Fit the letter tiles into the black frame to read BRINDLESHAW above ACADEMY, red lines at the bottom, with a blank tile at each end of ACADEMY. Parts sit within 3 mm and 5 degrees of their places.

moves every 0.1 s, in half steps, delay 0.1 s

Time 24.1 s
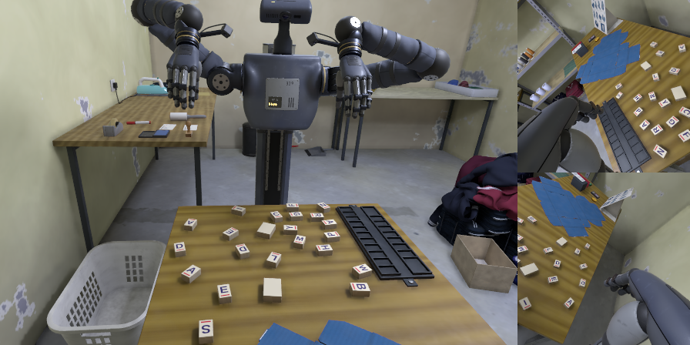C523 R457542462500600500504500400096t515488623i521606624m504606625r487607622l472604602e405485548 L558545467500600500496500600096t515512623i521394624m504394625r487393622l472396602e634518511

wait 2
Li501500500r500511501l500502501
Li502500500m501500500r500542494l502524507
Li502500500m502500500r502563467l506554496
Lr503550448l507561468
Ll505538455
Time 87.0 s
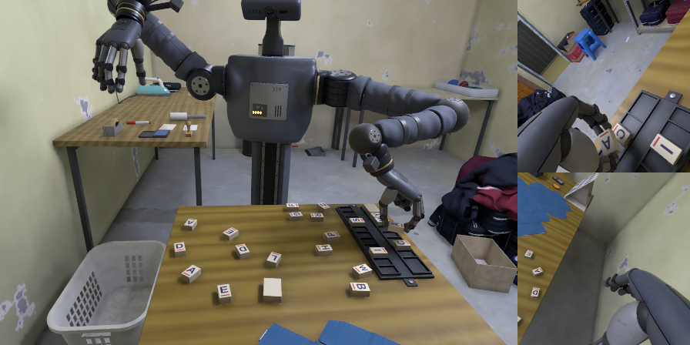C523 R429529434500600500487500401096t515488623i521606624m504606625r487607622l472604602e394483530 L587604418500600500404500528031t515477624i524431625m506431626r490457557l478459553e630548467

L509506507502464499500e490480485
L507512508500470500500e489488487
L505516507500476500500e493500492
L504516505500482500500e493506494
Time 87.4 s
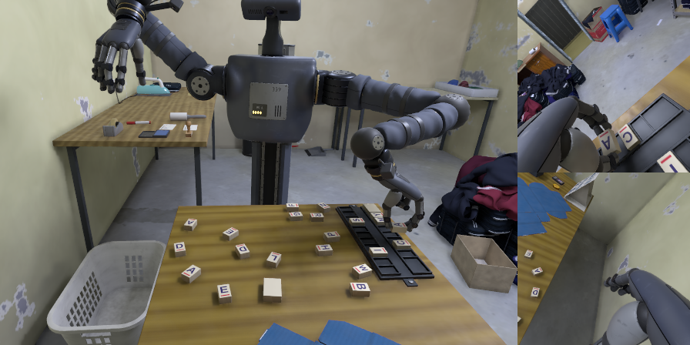C523 R428529434500600500487500401096t515488623i521606624m504606625r487607622l472604602e394483530 L589606420500600500400500501031t515477624i524431625m506431626r490457557l478459553e628545464

L503514501500488500500e497508497
L500512500500494500500e497504497
hold
L501502502
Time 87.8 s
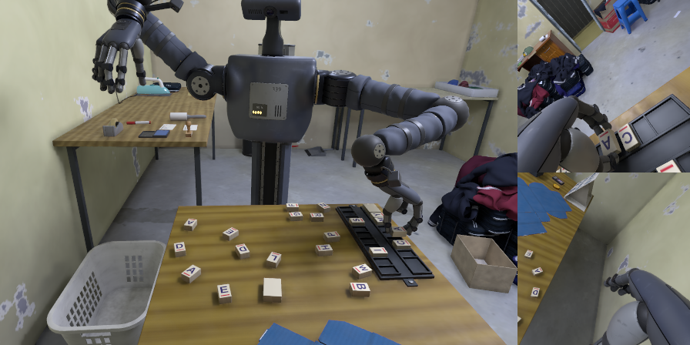C523 R429529434500600500487500401096t515488623i521606624m504606625r487607622l472604602e394483530 L589609420500600500400500491031t515477624i524431625m506431626r490457557l478459553e627546463

hold
hold
L500504500500498500500
L500510500
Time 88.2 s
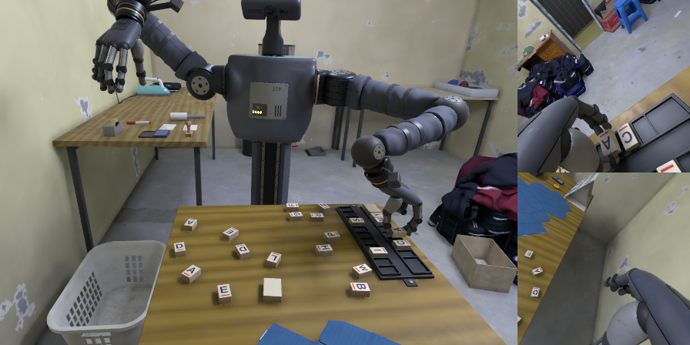C523 R429529434500600500487500401096t515488623i521606624m504606625r487607622l472604602e394483530 L589610421500600500400500491031t515477624i524431625m506431626r490457557l478459553e627546463

L500514500500498500500
L500514500
L500512500
L500512500
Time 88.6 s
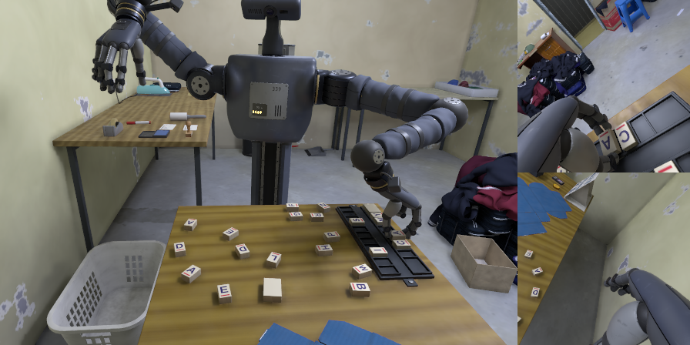C523 R429529434500600500487500401096t515488623i521606624m504606625r487607622l472604602e394483530 L589612420500600500401500489031t515477624i524431625m506431626r490457557l478459553e627547463

L500510500
L500508500
hold
hold
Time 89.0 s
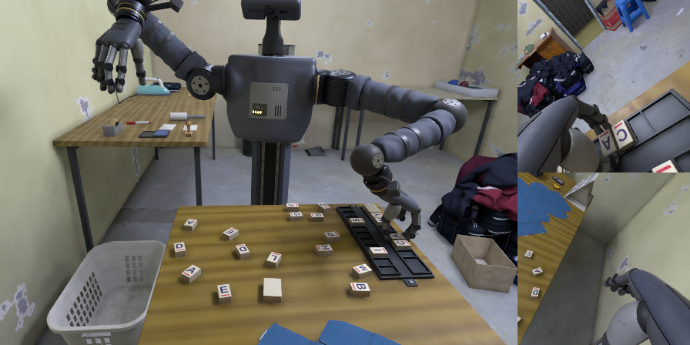C523 R428529434500600500487500401096t515488623i521606624m504606625r487607622l472604602e394483530 L589614420500600500401500489031t515477624i524431625m506431626r490457557l478459553e626548463

hold
L500502500t501496499i499502499m500503499
Lt500499500i500499500m500500501
L500500500t500501500i500498500m500498500
Lt500502500i500497500m500497500
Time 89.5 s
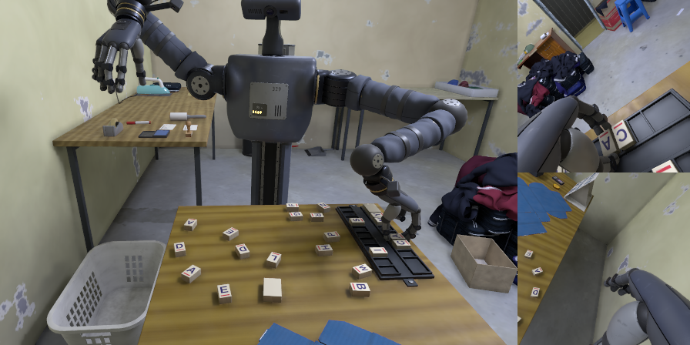C523 R429529434500600500487500401096t515488623i521606624m504606625r487607622l472604602e394483530 L589614420500600500401500489032t515478624i524431625m506431625r490457557l478459553e626548463

L500494500t500504500i500496500m500496500
L499488498t500508500i500492500m500492500r500500502l500500502
L495478493i500491500m500491500r500502504
L490470485t500505500r500500504l501503503e491476486
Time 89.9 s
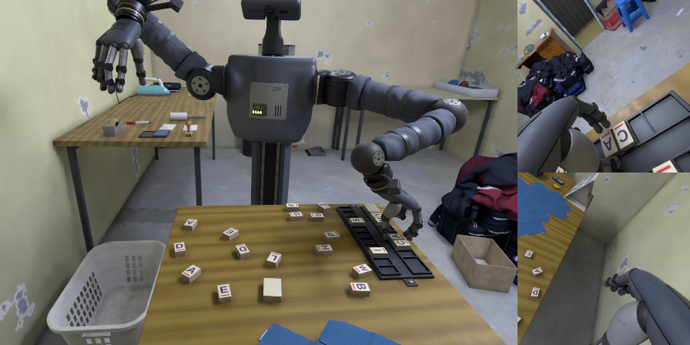C523 R429529434500600500487500401096t515488623i521606624m504606625r487607622l472604602e394483530 L589612420500600500401500489045t515484625i524424625m506424626r490457558l478459554e626548463

L478468470r500502505l501502503e479464474
L466470455500498500500r500501505l501501504e461460459
L450480446e442458447
Re497494499 L436492443500498500500l500500502e424454441
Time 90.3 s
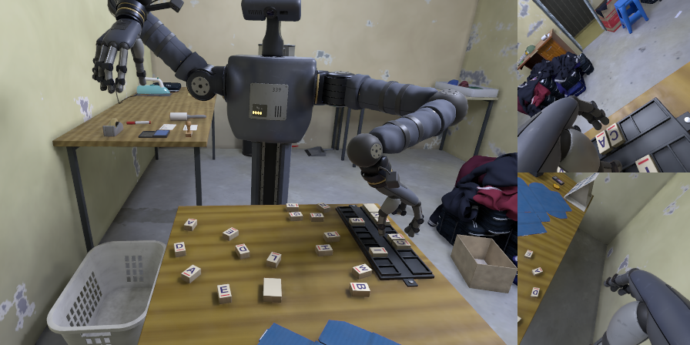C523 R429529434500600500487500401096t515488623i521606624m504606625r487607622l472604602e394483530 L583606412500600500401500489053t515488625i524419625m506419626r490460565l479461558e621541457

L422498450500498500500l500500501e409458440
L411500463500496500500e411474450
L406500482e412478458
L404502502500498500500e417484467
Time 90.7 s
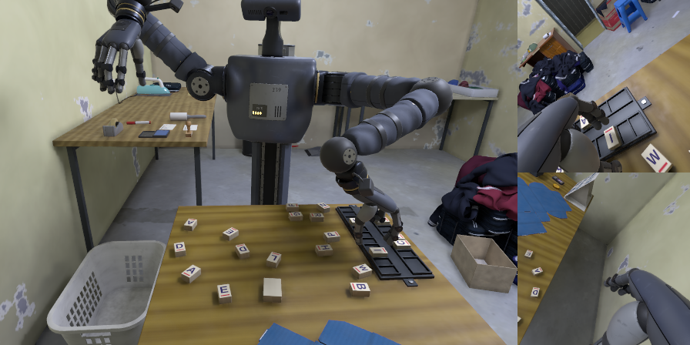C523 R428529434500600500487500401096t515488623i521606624m504606625r487607622l472604602e394483530 L565606403500600501401500486053t515488625i524419625m506419626r490459566l479461559e603533445

L413508518498498501500e429490476
L426514526498498501500e440496482
L443516524500498500500e457504488
L459518522e469508492
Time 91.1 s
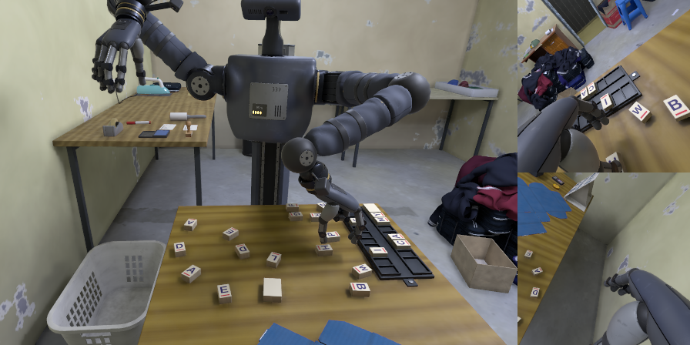C523 R428529434500600500487500401096t515488623i521606624m504606625r487607622l472604602e394483530 L547608406501600499401500485053t515488625i524419625m506419626r490459566l479461559e587530439

L476516515
L488512509
L495506504
hold
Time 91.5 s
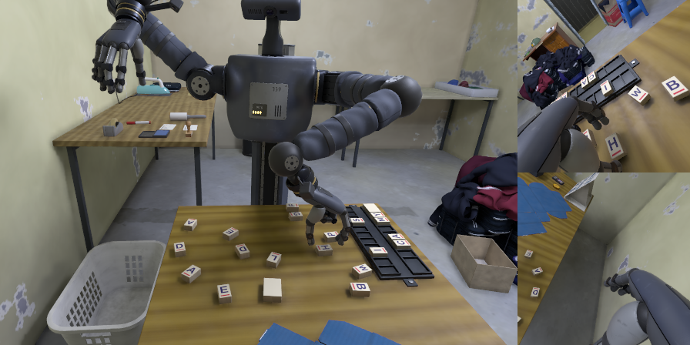C523 R428529434500600500487500401096t515488623i521606624m504606625r487607622l472604602e394483530 L542611409501600500401501484053t515488625i524419625m506419626r490459566l479461559e581532437

hold
L500510500t500495500i500505500m500505500
L500522500
L500524500t500495500i500505500m500506500
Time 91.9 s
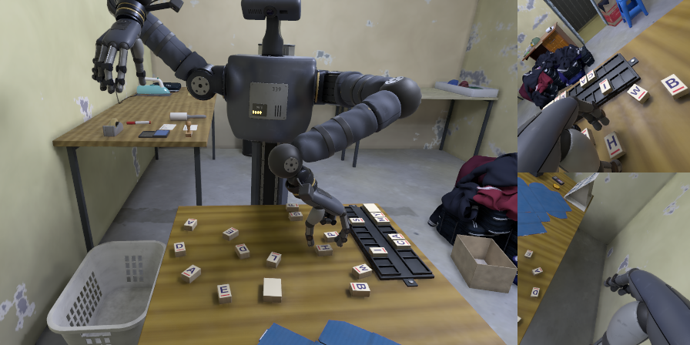C523 R428529434500600500487500401096t515488623i521606624m504606625r487607622l472604602e394483530 L542612409500600500401500484049t515486625i524422625m506421626r490459566l479461559e581533437

L500520500t500496500i500505500m500506500
L500512500t500496500i500505500m500506500
L502506499t500496500i500505500m500506500
Lt500496500i500505500m500506500
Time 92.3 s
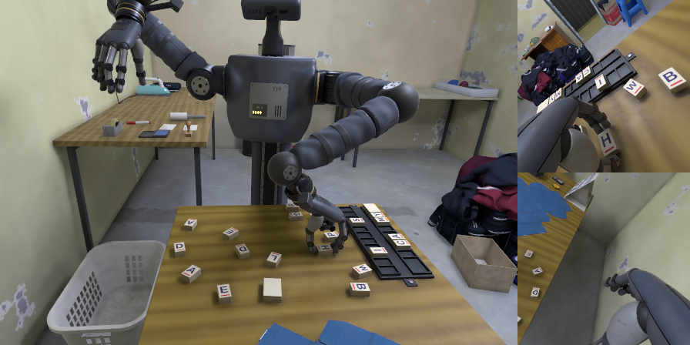C523 R428529434500600500487500401096t515488623i521606624m504606625r487607622l472604602e394483530 L542616409500600500401500485037t515480625i524428625m506429626r490459566l479461559e580536437

Lt500495500i500505500m500506500
L500494500t499500500i500505500m500501500
L500488500t500496499i500501500m500502499
L502478499500504500500t501491498i500502499m500504498r500500498l500500499
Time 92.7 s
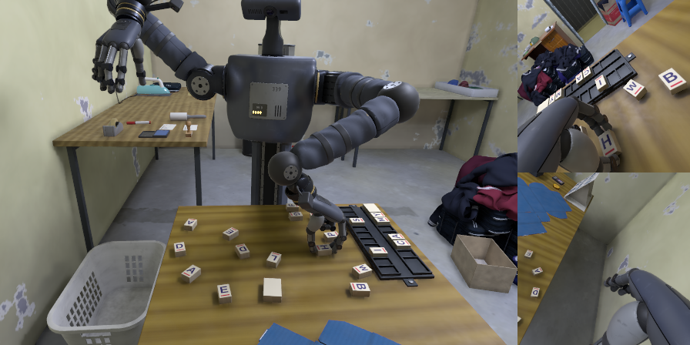C523 R429529434500600500487500401096t515488623i521606624m504606625r487607622l472604602e394483530 L542616409500600500401500485033t515480625i524433626m506432626r490459566l479461559e581535437

L506470498500508500500t501490498r500500497l501500497
L512468493500514500500i499504499m500505498
L517468489500520500500r500500497l501499497
L520472486500526500500r500500497
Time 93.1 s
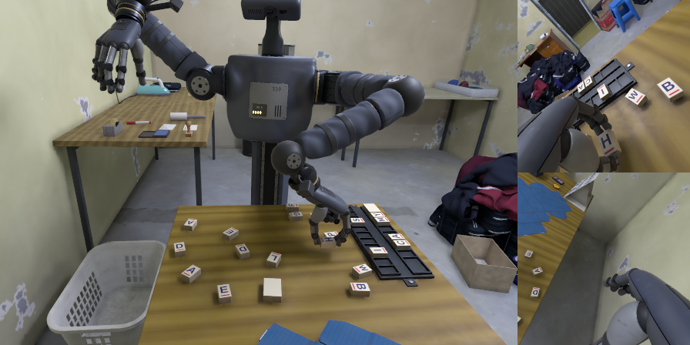C523 R428529434500600500487500401096t515488623i521606624m504606625r487607622l472604602e394483530 L544610408500600500400500491031t515478624i524432625m507432626r490460563l479461557e583532438

L523476483500532500500l500500498
L523484483500536500500r500500497l500500498e530474512
L522490483500538500500
L519494482500538500500
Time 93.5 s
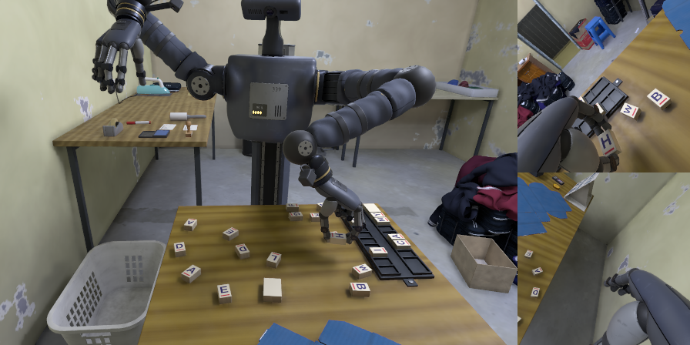C523 R429529434500600500487500401096t515488623i521606624m504606625r487607622l472604602e394483530 L549605404500600500402500518031t515478624i523432625m507433625r490460559l479460554e589527440

L517498483500538500500r500499499l500499499
L516500485500538500500
L515500488500536500500
L511500489500536500500r499499499
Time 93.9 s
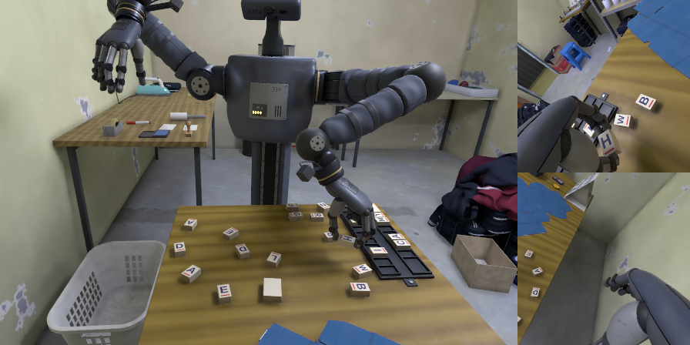C523 R428529434500600500487500401096t515488623i521606624m504606625r487607622l472604602e394483530 L553604401500600500411500546031t515478624i523432625m507433625r490459558l478459553e596524443

L509500490498538501500e527486515
L507500491498538501500e527488515
L506498493500536500500
L504498494500536500500
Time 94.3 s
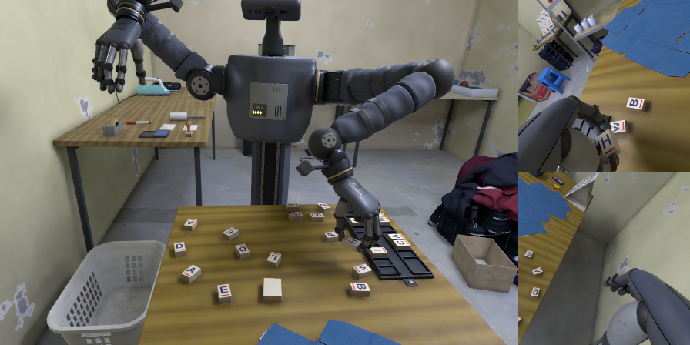C523 R428529434500600500487500401096t515488623i521606624m504606625r487607622l472604602e394483530 L555605399500600500428500569031t515478624i523432625m507433625r490458558l478459552e602522446

L503500497500538500500
L502500499500538500500
L501500502500538500500
L501500504500536500500e541516523
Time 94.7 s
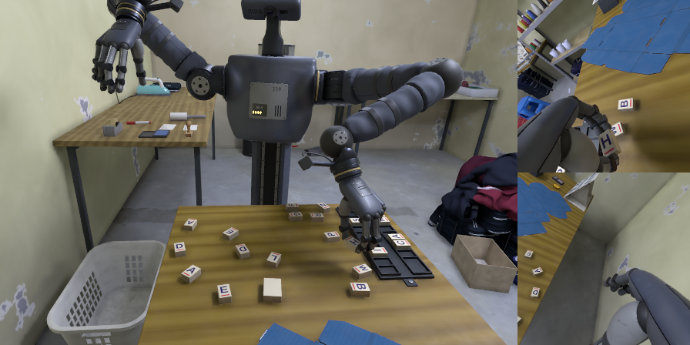C523 R429529434500600500487500401096t515488623i521606624m504606625r487607622l472604602e394483530 L555604398500600500451500587031t515478624i523432625m507433625r490458558l478459552e609522450

L500500506500536500500
L499500509500538500500
L498498511498538501500
L499500515499536503500
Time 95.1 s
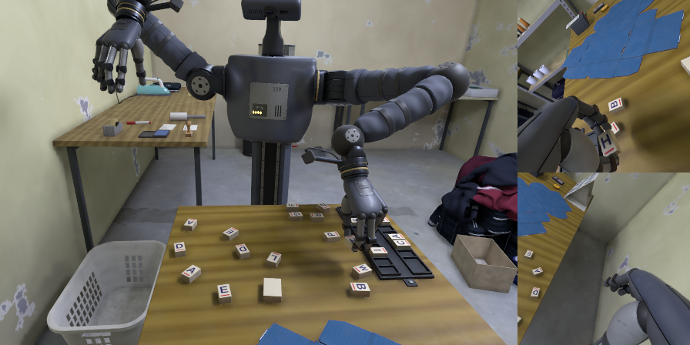C523 R429529434500600500487500401096t515488623i521606624m504606625r487607622l472604602e394483530 L555604399501600500478500597031t515478624i523432625m507433625r490458558l478459552e617525455

L499500515501536502500
L498500518500538500500e534518528
L499500520500538500500
L500500523500538500500
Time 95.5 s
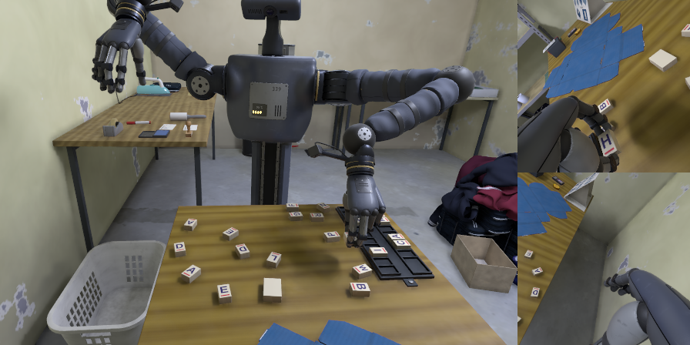C523 R428529434500600500487500401096t515488623i521606624m504606625r487607622l472604602e394483530 L555604403500600500506500600031t515478624i523432625m507433625r490458558l478459552e624527461

L499500526500538500500
L501500530500536500500
L503500531500536500500e530516536
L504500533501538502500
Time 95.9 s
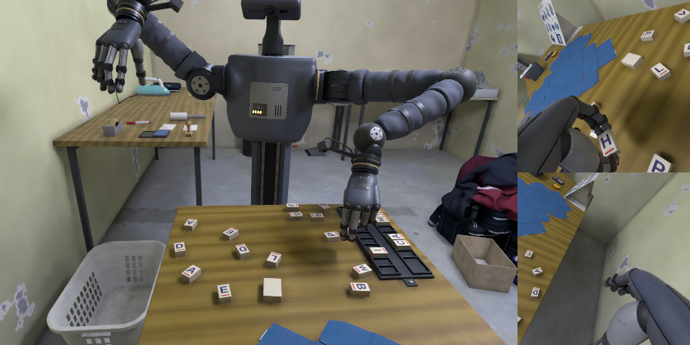C523 R428529434500600500487500401096t515488623i521606624m504606625r487607622l472604602e394483530 L555604409500600499534500594031t515478624i523432625m507433625r490458558l478459552e630529467

L504500535501538502500
L507498536500538500500
L508500538500538500500e524514536
L508500540500538500500e522518536
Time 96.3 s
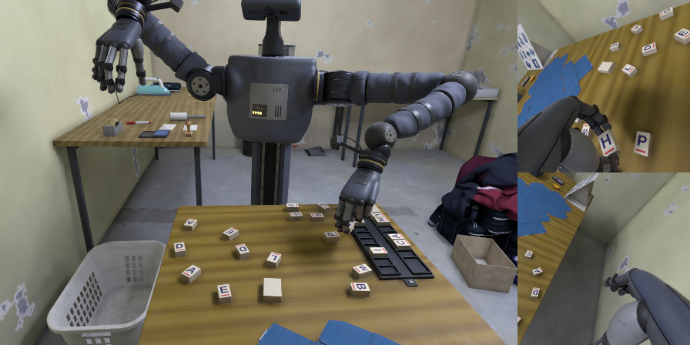C523 R429529434500600500487500401096t515488623i521606624m504606625r487607622l472604602e394483530 L556604417500600499560501580031t515478624i523432625m507433625r490458558l478459552e636531475

L512500543502538499500
L514500542500538500500
L516500543500538500500
L518500547499538498500
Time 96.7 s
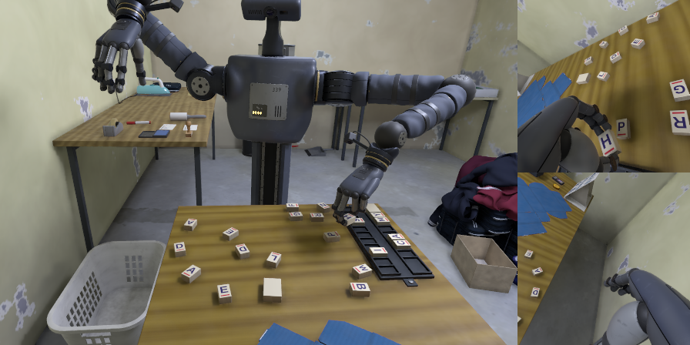C523 R429529434500600500487500401096t515488623i521606624m504606625r487607622l472604602e394483530 L558604426499600500580501560031t515478624i523432625m507433625r490458558l478459552e641534483

L519500546499538498500
L522500547500538500500
L524502547502538499500
L525506544502536499500
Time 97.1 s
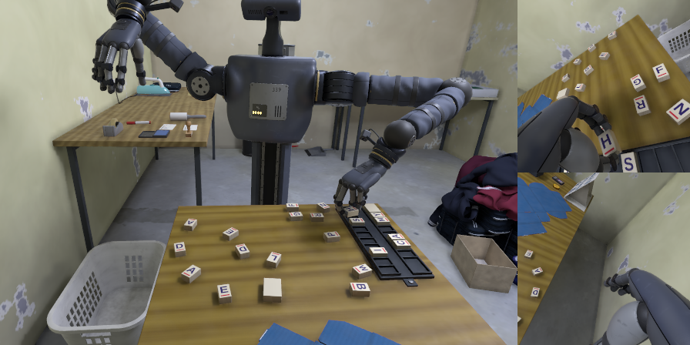C523 R429529434500600500487500401096t515488623i521606624m504606625r487607622l472604602e394483530 L563604437500600500594500534031t515478624i523432625m507433625r490458558l478459552e644537492

L523512538500532500500
L520518531500524500500
L515518524500518500500
L509514514500512500500
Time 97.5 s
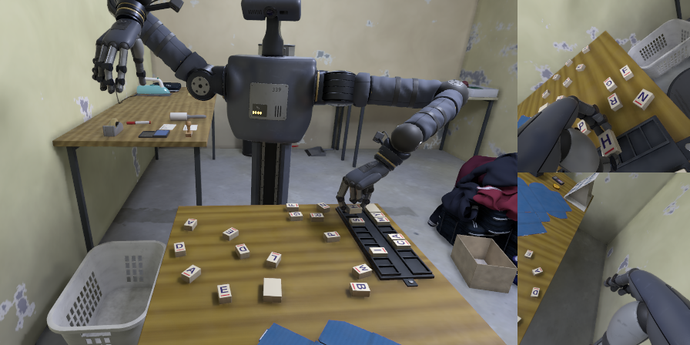C523 R429529434500600500487500401096t515488623i521606624m504606625r487607622l472604602e394483530 L567607444500600500599500515031t515478624i523432625m507433625r490458558l478459552e646539499

L507512506502506499500
L503508503
hold
hold
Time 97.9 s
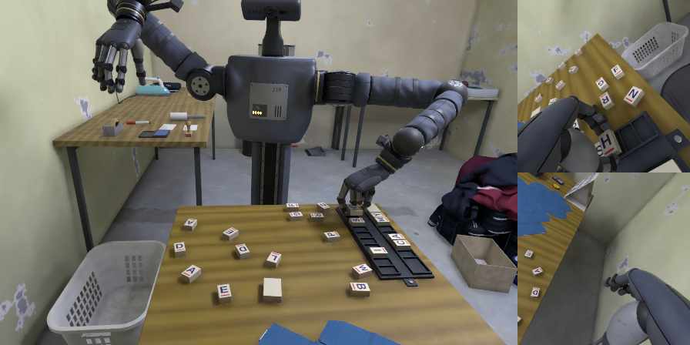C523 R429529434500600500487500401096t515488623i521606624m504606625r487607622l472604602e394483530 L569609446500600500600500509031t515478624i523432625m507433625r490458558l478459552e646540499

L498504501500502500500
L498510501500504500500
L498514501500504500500
L498514501
L500512500
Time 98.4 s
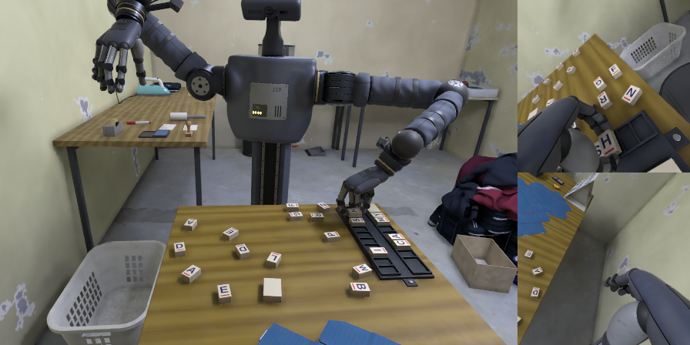C523 R429529434500600500487500401096t515488623i521606624m504606625r487607622l472604602e394483530 L569611446500600500600500507031t515478624i523432625m507433625r490458558l478459552e646540498

L500512500
L500510500
L500508500
hold
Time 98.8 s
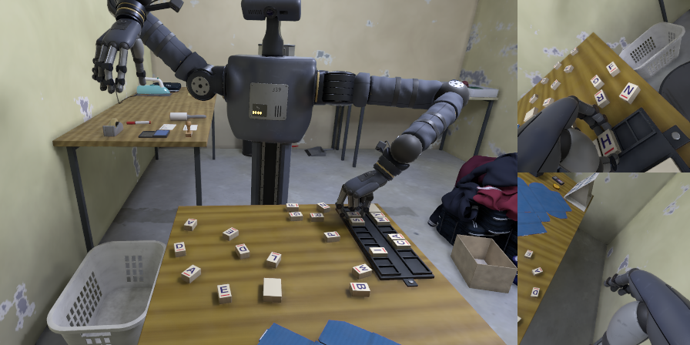C523 R428529434500600500487500401096t515488623i521606624m504606625r487607622l472604602e394483530 L568614446500600500600500507031t515479624i523432625m507433625r490458558l478459552e646540497

Li500503499m499503500
hold
hold
L502504499t500495499i500502500m500502500
L502502499t501500500i500500501m501500500
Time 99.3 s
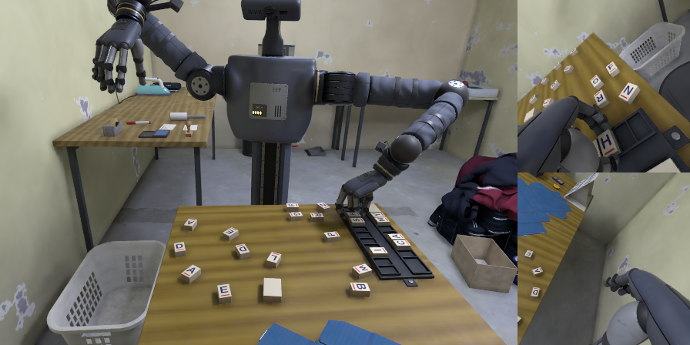C523 R428529434500600500487500401096t515488623i521606624m504606625r487607622l472604602e394483530 L568614446499600500600501507031t515479624i524432625m506433625r490458558l478459552e646540497

Lt500501500i500499500m500499500
Lt500503500i500497500m500497500
L502496499t500504500i500496499m500496500
L500490500t500507500i500490500m500489501r500500502l500500502
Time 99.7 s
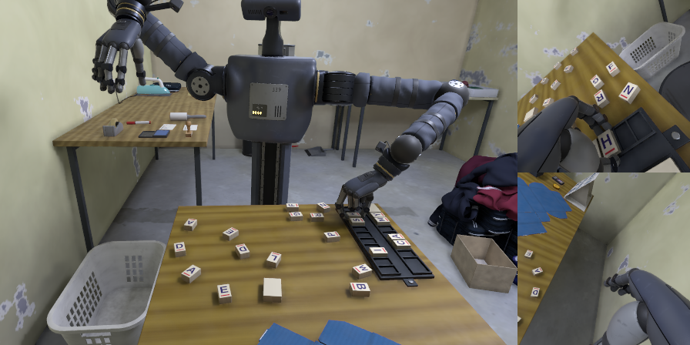C523 R428529434500600500487500401096t515488623i521606624m504606625r487607622l472604602e394483530 L568614446500600500600500507034t516481624i524431625m506432624r490458558l478459552e646540497

L490478497500498500500i500490500m500488501r500500503l500500503
L479470495500494500500m500492500r500501504l500501503
L460466490500488500500r500500504l500500503
L441470484500482500500m500499500l500500502
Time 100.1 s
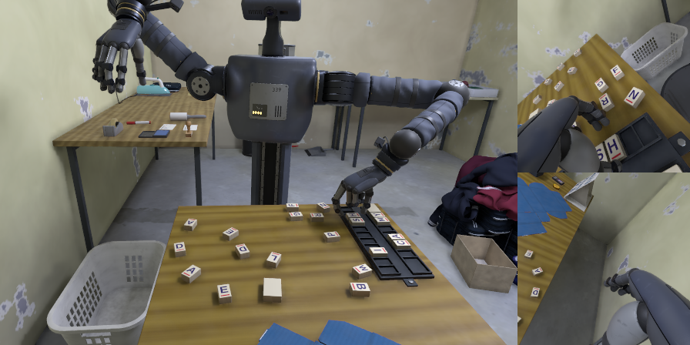C523 R429529434500600500487500401096t515488623i521606624m504606625r487607622l472604602e394483530 L566610446500600500600500509052t515487624i524420625m506420625r490458561l478459555e646539497

L422482480499478498500r500500502
L409492474499474498500r500500502l500500501
L400498472500470500500
L394500474501468502500r500500501l501500501e435480396
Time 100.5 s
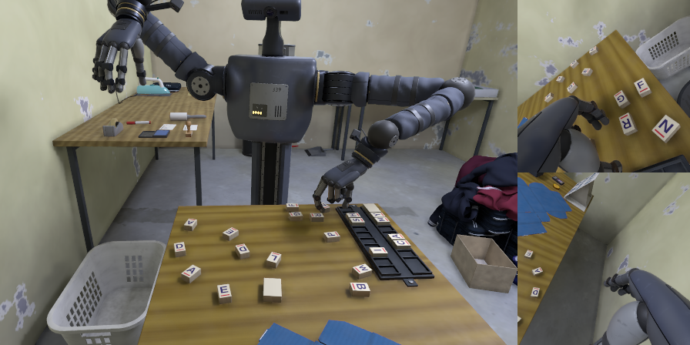C523 R429529434500600500487500401096t515488623i521606624m504606625r487607622l472604602e394483530 L553606442501600500597499522054t515488624i524420625m506419625r490459564l478459557e640536482

L392500474501470502500r500501501e423486397
L393500472498470501500l501501501e414498402
L395500471498468501500e407512411
L395500471499466503500e399516420
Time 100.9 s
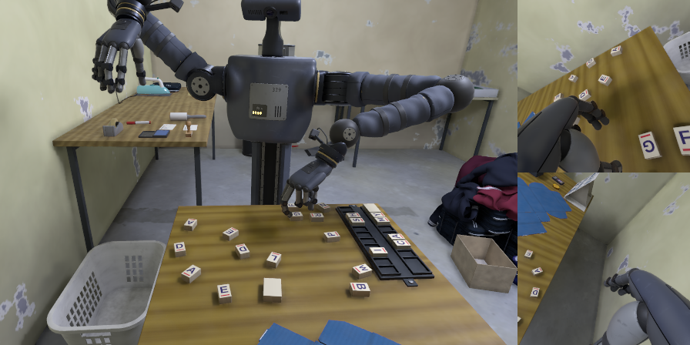C523 R429529434500600500487500401096t515488623i521606624m504606625r487607622l472604602e394483530 L527606435501600500589499546054t515488624i524420625m506419625r490459565l479460558e623533459

L393502472499468503500r500500501l500501501
L395502471498468501500
L405508474500470500500
L416514476500474500500
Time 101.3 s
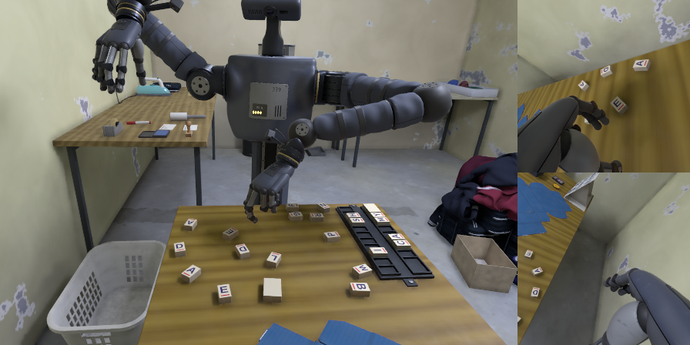C523 R429529434500600500487500401096t515488623i521606624m504606625r487607622l472604602e394483530 L503606429500600500575500566054t516488624i524420625m506419625r490460566l478461560e600537443

L434518482500480500500e421516476
L452518486498486501500
L471514492498490501500
L483510496
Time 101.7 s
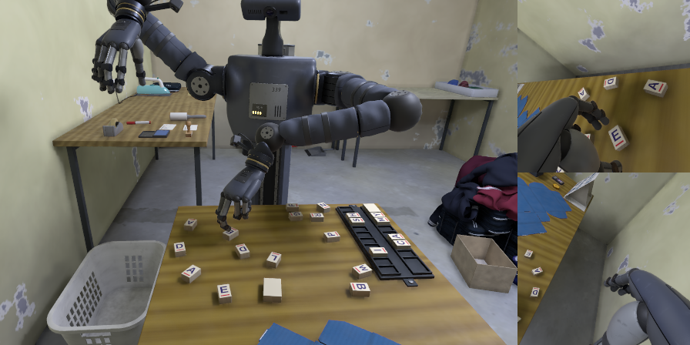C523 R428529434500600500487500401096t515488623i521606624m504606625r487607622l472604602e394483530 L488609424500600500564500577054t516488624i524420625m506419625r490460566l478461560e582541437

L493506498
hold
hold
hold
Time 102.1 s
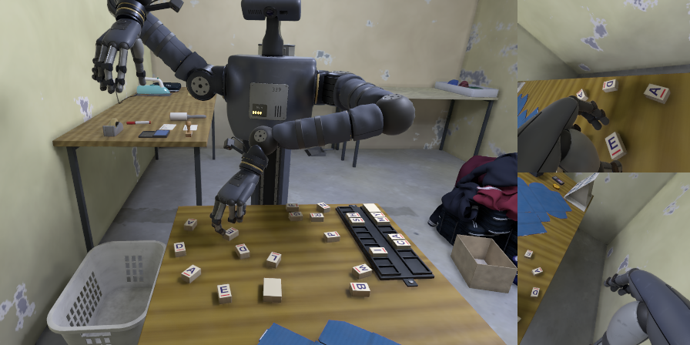C523 R429529434500600500487500401096t515488623i521606624m504606625r487607622l472604602e394483530 L485611424500600500562500578054t516488624i524420625m506419625r490460566l478461560e579542437

L502512499t499495500i500505500m500505500
L502522499
L500524500t500495500i500505500m500505500
L500520500t500496500i500505500m500505500
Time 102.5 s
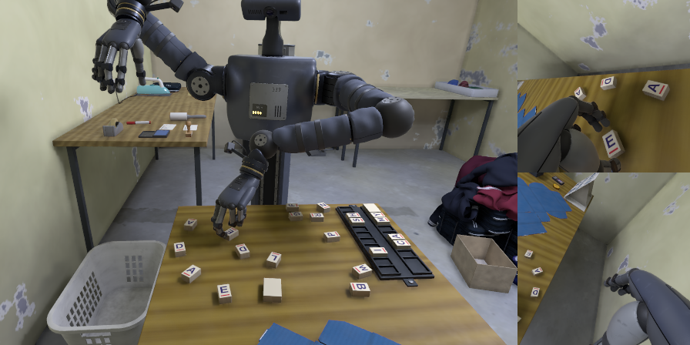C523 R428529434500600500487500401096t515488623i521606624m504606625r487607622l472604602e394483530 L486614423500600500562500578045t515484624i524424625m506423625r490460566l478461560e580544437

L500512500t500496500i500505500m500505500
L500504500t500496500i500505500m500505500
L500502500t500496500i500505500m500505500
Lt500496500i500505500m500505500
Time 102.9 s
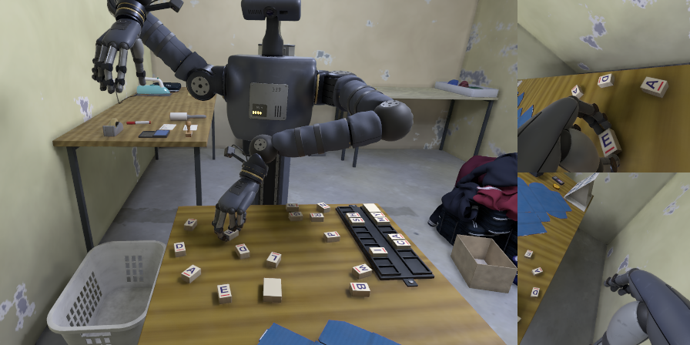C523 R428529434500600500487500401096t515488623i521606624m504606625r487607622l472604602e394483530 L485616423500600500562500578035t515479624i524430625m506429625r490460566l478461560e579546437

L500496500t500501500i500505500m500505500
L503488501t500496499i500501499m500501499r500500499
L510478503500502500500t501491498i499501499m500501499r500500497l501499498
L520470503500504500500t501490498
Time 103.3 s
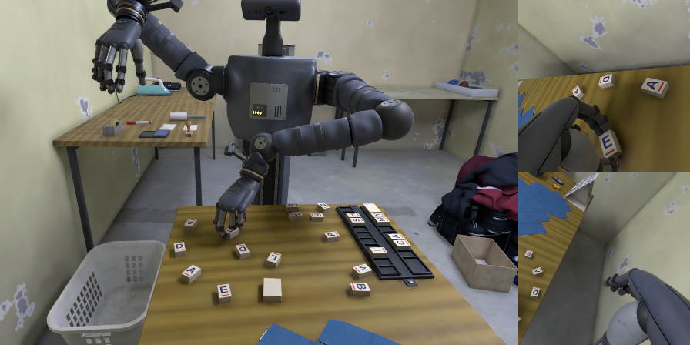C523 R428529434500600500487500401096t515488623i521606624m504606625r487607622l472604602e394483530 L486615424500600500562500578032t515480624i524432625m506432625r490460566l478461560e580546437

L540466504500510500500i500503500m500503499r500500497l501500497e546468508
L560468505500518500500t500493499i500504499r500500497l501500498e568462515
L580472508500522500500i500505499m500504499l500500498
L596478511500526500500r500500497l500500498
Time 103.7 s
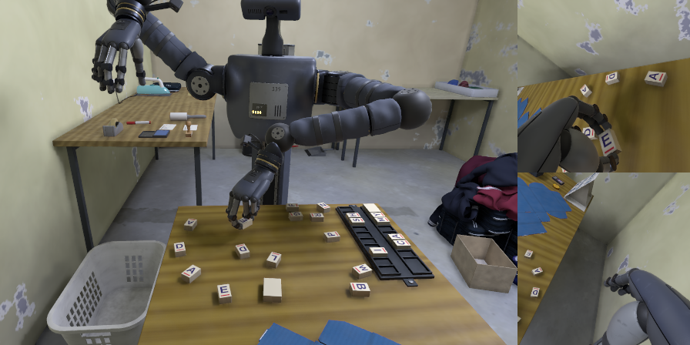C523 R428529434500600500487500401096t515488623i521606624m504606625r487607622l472604602e394483530 L496608425500600500570500571031t515478624i524431625m507431625r490460562l479461556e590539439

L604482510500528500500
L607490511502530499500r500499497l500499498e608472564
L607496511502530499500e600472572
L607498511502530499500
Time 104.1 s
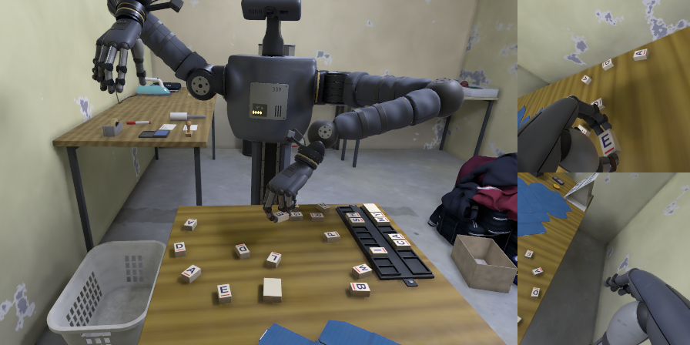C523 R429529434500600500487500401096t515488623i521606624m504606625r487607622l472604602e394483530 L519605427500600500584500555031t515478624i524432625m507431625r490459559l478460554e613534451

L609500510501530497500t501493499r500499499l500499499
L609502510499530498500
L609502510500530500500
L606502509502530499500
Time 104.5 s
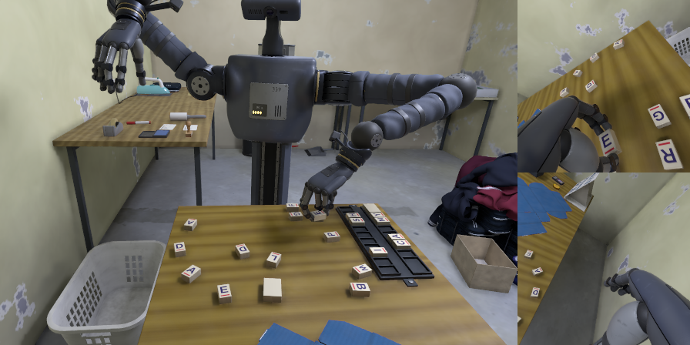C523 R429529434500600500487500401096t515488623i521606624m504606625r487607622l472604602e394483530 L543605430500600500594500535031t515478624i524432625m507431625r490458558l478459553e632532469

L598506510502530499500
L587512510499526498500
L569516506499520498500
L551518504501516497500
